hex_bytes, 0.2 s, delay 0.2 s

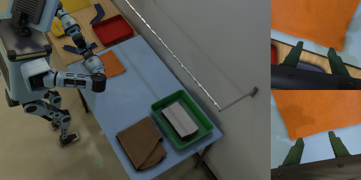R -278 1639 1235, 22 97 12, 83 -25 50, 55. L -381 1641 1408, 21 97 12, -84 24 -49, 55. Base. Camera 1730, 0 84 55, 100 1 0

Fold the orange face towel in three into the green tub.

8049238B792980880365C8126CC8C16D57F47FC65C800800800
